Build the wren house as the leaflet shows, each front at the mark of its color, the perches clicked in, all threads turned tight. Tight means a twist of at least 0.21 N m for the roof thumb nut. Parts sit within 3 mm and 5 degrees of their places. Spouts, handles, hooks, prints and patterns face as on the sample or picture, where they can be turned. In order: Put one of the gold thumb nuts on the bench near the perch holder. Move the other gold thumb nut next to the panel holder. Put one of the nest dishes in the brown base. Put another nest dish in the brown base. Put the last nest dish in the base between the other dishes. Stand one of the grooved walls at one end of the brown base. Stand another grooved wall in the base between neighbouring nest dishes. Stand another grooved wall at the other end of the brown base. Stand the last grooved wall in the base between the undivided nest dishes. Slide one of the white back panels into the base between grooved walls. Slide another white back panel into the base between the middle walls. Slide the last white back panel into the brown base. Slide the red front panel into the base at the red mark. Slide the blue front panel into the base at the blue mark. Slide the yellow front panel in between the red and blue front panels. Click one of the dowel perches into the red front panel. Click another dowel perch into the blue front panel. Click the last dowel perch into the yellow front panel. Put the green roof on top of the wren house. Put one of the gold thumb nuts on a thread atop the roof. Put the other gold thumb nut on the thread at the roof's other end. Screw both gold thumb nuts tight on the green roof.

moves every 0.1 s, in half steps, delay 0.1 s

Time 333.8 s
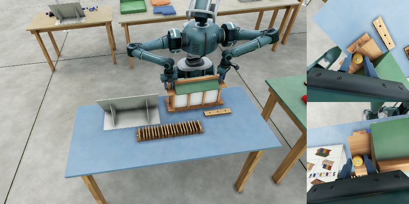C544 R514755545499600500592501539036e453696587 L614755560499600500447499415036e685674571

R500500500501476498500 L500500500500478500500
hold
R500500500500500500464 L500500500500500500464
hold
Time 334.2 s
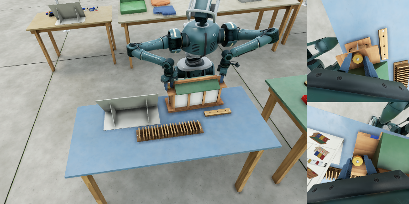C544 R514755545500600500582500557036e452696587 L614755560499600500464499407036e685673571

hold
hold
hold
hold
R500500500499548502500e499494502 L498500499500546500500
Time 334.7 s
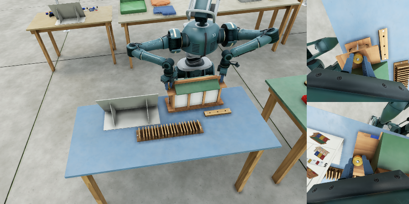C544 R514755545500600500583500556026e452696587 L614755560499600500464499407026e685673571

R500500500499594502500 L498500499500592500500
R500500500500608500500 L501500498500608500500
R502500501500610500500 L501500498500610500500e504506501
R502500501500610500500 L501500498500610500500
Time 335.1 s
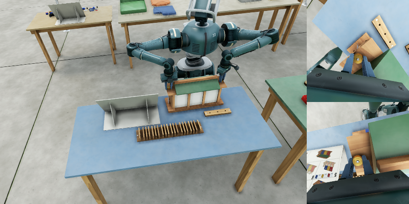C544 R514755545499600500600501494025e452695587 L614755560499600500415499447025e685675571

R502500501499610502500e500496500 L500500500500610500500
R502500501499610502500 L501500498500612500500
R502500501499608502500 L501500498500610500500
R503500500500610500500 L501500498500610500500
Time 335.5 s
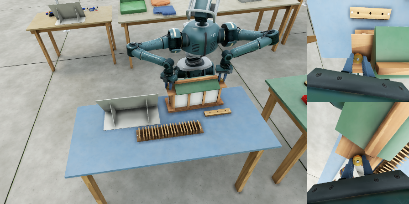C544 R513755545499600500563501423025e452695587 L614755560499600501404499528025e686677570

R503500500500612500500 L501500498500610500500e498502499
R503500500499610502500 L501500498500608500500
R504500498499604502500e501494498 L501500498500604500500
R504500498500578500500 L501500498500580500500
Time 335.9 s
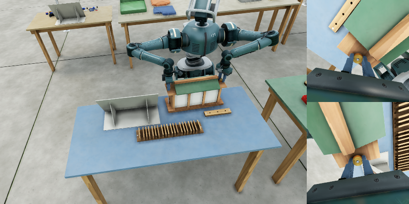C544 R513755546499600501485501401025e452695587 L614755560500600501455499589025e686679570

R504500498500552500500 L501500498500552500500
R504500498500540500500 L501500498500538500500
R504500498500536500500 L501500498500536500500
R504500498500536500500 L501500498500536500500
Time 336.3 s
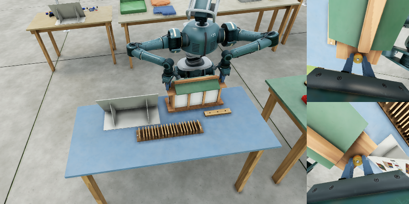C544 R513755546500600501447501415025e452695587 L614755560500600501494499600025e686680570

R503500497500540500500 L501500498500540500500
R503500497499566502500 L501500498500568500500
R503500497499594502500 L501500498500596500500e500500500
R503500497499608502500 L501500498500606500500
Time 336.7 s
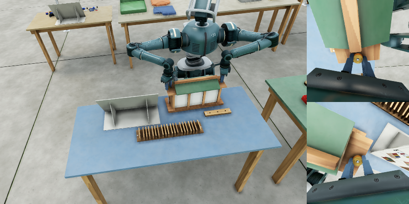C544 R514755546500600501417501444025e452695587 L614755560500600501537499593025e686680570

R503500497499612502500e500496500 L501500498500610500500
R503500497499610502500 L501500498500610500500
R501500496499610502500 L501500498500610500500
R501500496499608502500 L501500498500608500500
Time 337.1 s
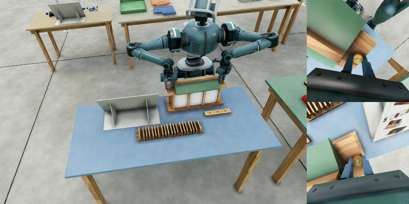C544 R514755546501600501403501524025e452695588 L614755561500600500593499536025e687682570

R501500496497610503500 L501500498500610500500e503502503
R501500496499610504500e503496497 L500500497500610500500
R500500497500610503500 L500500497500610500500
R500500497499610502500 L500500497500610500500
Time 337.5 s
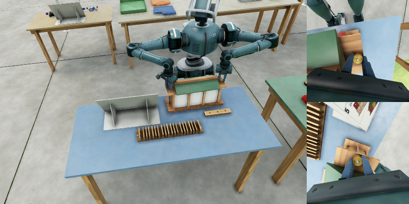C544 R514756546501600500452500588025e452695588 L614755561500600500589500455025e687683570

R500500497499604502511 L500500497500602500511e500502500
R500500500500476500500 L500500500500476500500
hold
hold
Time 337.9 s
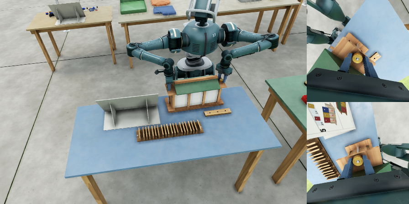C544 R514756546501600500475500597036e452696588 L614755560500600500576500436036e687683570

hold
hold
R500500500500544500464
R500500500500582500500
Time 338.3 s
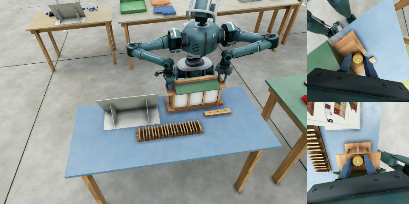C544 R514756546501600500471500596036e452696588 L614755560500600500579500438036e687683570

R500500500500560500505
hold
R500500500
R500500500500492500500
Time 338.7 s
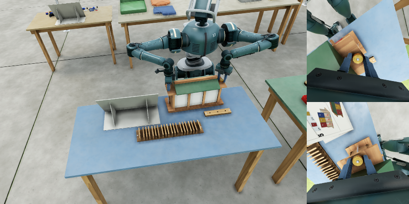C544 R514755546501600500511500599036e452696588 L614755560500600500579500438036e687683570

R500500500500454500500
R500500500500414500500
R500500500500394500500
R500500500500390500500e500494500
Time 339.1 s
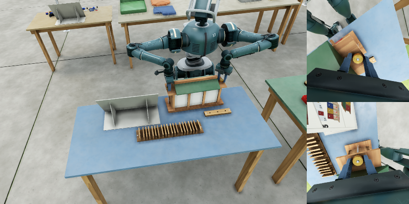C544 R514756546501600500467501595036e452696588 L614755560500600500579500438036e687683570

R500500500500390500500
R500500500500390500500
R500500500500390500500
R500500500498390499500
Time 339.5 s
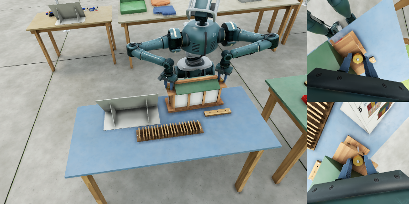C544 R514755546500600500408500539036e452696587 L614755560500600500579500438036e687683570

R500500500498390499500
R500500500500390500500
R500500500499390502500e500494500 Le499500502
R500500500500390500500
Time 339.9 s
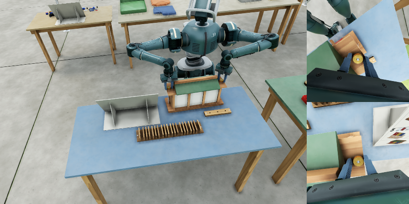C544 R514756546500600500409500458036e452696588 L614755560500600500579500438036e687683570

R500498500500390500500
R500500500500390500500
R500500500498390499500
R500500500500392500500
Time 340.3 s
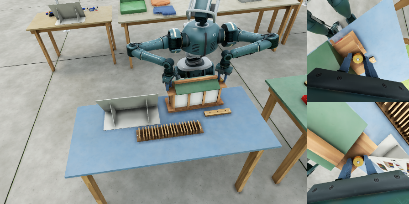C544 R514755546500600500470500405036e452696588 L614755560500600500579500438036e687683570

R500500500500390500500
R500500500500388500500e500496503
R500500500500388500500
R500498500500390500500
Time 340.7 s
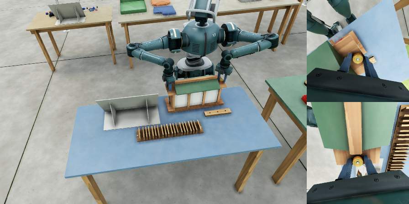C544 R514755546501600500550499413036e452696588 L614755560500600500579500438036e687683570

R500500500500390500500
R500500500500390500500
R500500500500390500500
R500500500500392500500e502496501
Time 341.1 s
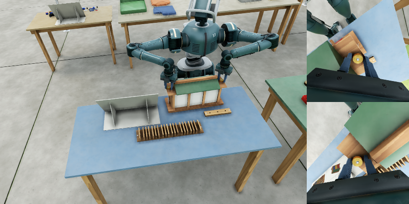C544 R514755546501600500598499479036e452696588 L614755560500600500579500438036e687683570

R500500500500390500500
R500500500500398500500
R500500500500436500500
R498500499
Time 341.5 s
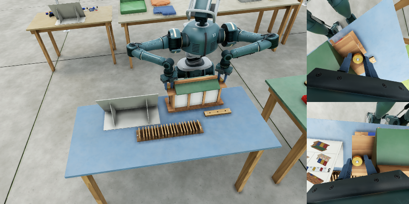C544 R514755546501600500585499552036e452696588 L614755560500600500579500438036e687683570

hold
R500500500500500500464
hold
hold
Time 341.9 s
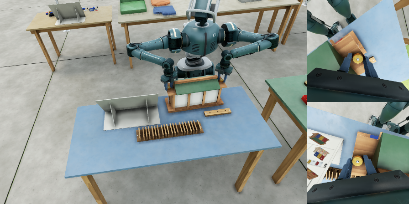C544 R514755545500600500583500556027e452696588 L614755560500600500579500438036e687683570

hold
hold
hold
R502500501500546500500
R502500501500594500500
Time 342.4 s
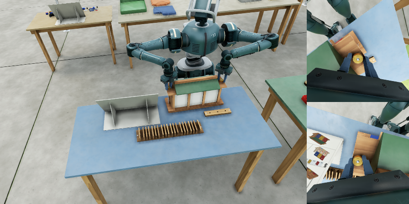C544 R514755545500600500590500544026e452696588 L614755560500600500579500438036e687683570

R502500501500610500500e500496503
R502500501500612500500
R502500501500610500500
R503500503501612498500
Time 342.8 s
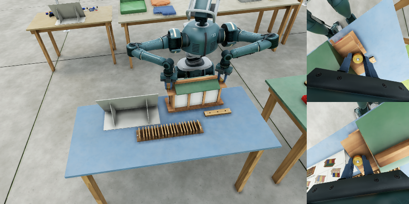C544 R514755545500600499594499465026e452696588 L614755560500600500579500438036e687683570

R503500503501614498500
R504500501501606498500
R504500501500580500500e500494500
R504500501500552500500
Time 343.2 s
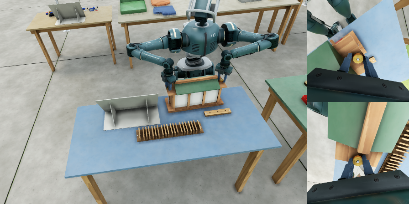C544 R514755545500600499546499411026e452696588 L614755561500600500579500438036e687682570

R500500500500490500500
hold
R500500500500492500500
hold
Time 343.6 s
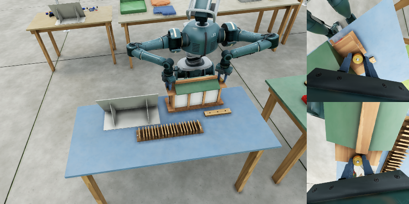C544 R514755546500600500549499413025e452696588 L614755561500600500579500438036e687682570

hold
R500500500500528500500 L500500500500528500464
R500500500500550500500 L500500500500550500500
R500500500500538500500 L500500500500536500500
L500500500500512500500
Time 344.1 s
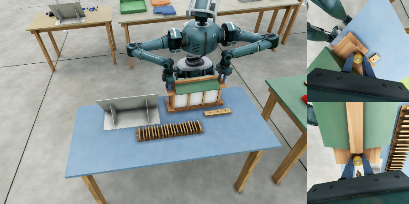C544 R514755546500600500528499404025e452696588 L614755560500600500563500422025e687683570

R500500500500504500500
hold
hold
hold
R500500500500528500500
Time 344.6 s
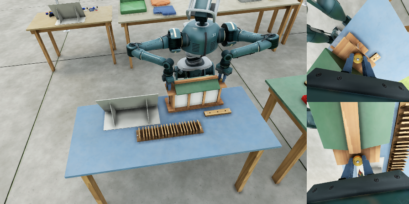C544 R514755546500600500527499404025e452696588 L614755560500600500562500422025e687683570

R500500500500552500500
R500500500500538500500
R501500498500514500500
hold
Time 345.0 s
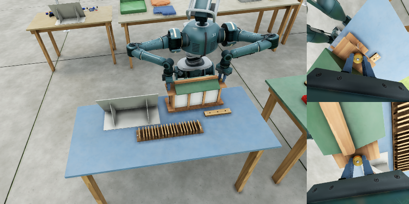C544 R514755546500600500504500400025e452696588 L614755560500600500562500422025e687683570

hold
R500500500500520500500
R500500500500536500500
R501500498500528500500
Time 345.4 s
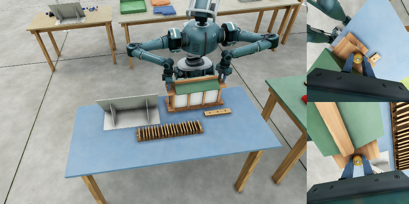C544 R514755546500600500494500400025e452696588 L614755560500600500562500422025e687683570

hold
hold
R501500498500502500515 L500500500500502500515
hold
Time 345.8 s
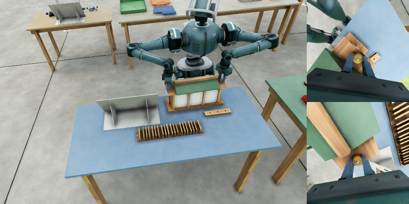C544 R514755546500600500486500401025e452696588 L614755560500600500562500422025e687683570

hold
hold
R499496502 L500498500
R499482502 L500484500
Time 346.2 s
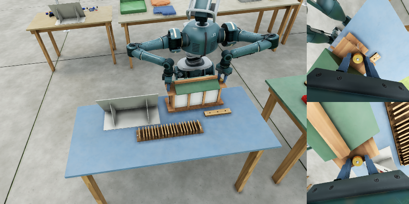C544 R514755545500600500485500401040e452696588 L614755560500600500561500421040e687683570

R500464500 L500462500
R500434500 L500432500
R500410500 L502410501
R500410500 L502410501e503454521
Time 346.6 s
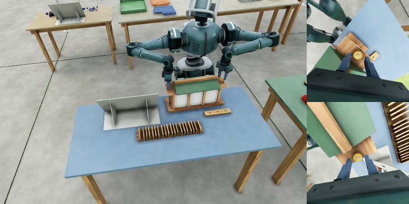C544 R514744546500600500485500401040e452694588 L614744561500600500561500421040e688676573

R500426500 L500426500e500460518
R501446498 L498446499
R501466498 L500466500
R500482500 L500482500
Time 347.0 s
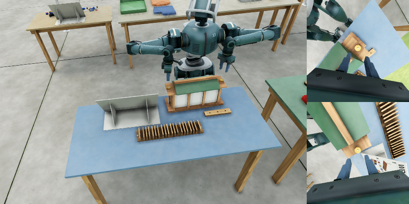C544 R514729546500600499485500401040e453691586 L614729561500600500561500421040e688670576

R500492500 L500492500
hold
hold
hold
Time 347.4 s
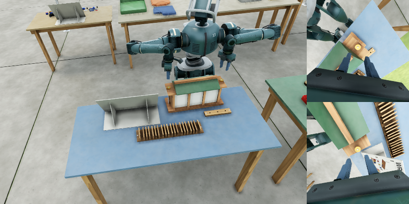C544 R514728546500600500485500401040e453691586 L614727561500600500561500421040e688670576

hold
hold
hold
hold
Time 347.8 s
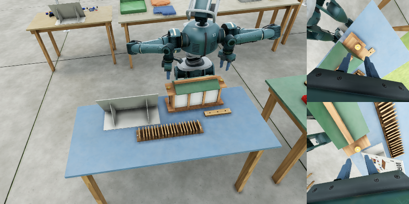C544 R514728546500600500485500401040e453691586 L614727561500600500561500421040e688670576

hold
hold
hold
hold
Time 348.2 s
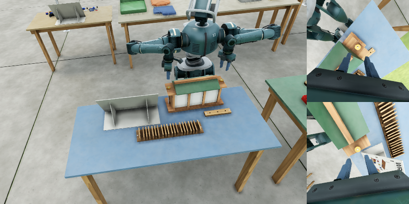C544 R514728546500600500485500401040e453691586 L614727561500600500561500421040e688670576

done
